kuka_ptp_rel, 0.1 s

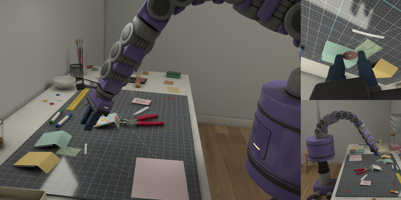R joints 21 23 -8 19 58 4 83, 707 -102 89, 44 5 -89, -57 79 -23, 25. Torso joints 149. Base. Camera 437 741 524, 6 -93 -35, -99 -9 7

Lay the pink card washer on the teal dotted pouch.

PTP_REL {A1 -2.99, A2 1.00, A3 2.37, A4 -1.40, A5 -6.90, A6 0.22, A7 11.76}
GRIP(22.3)
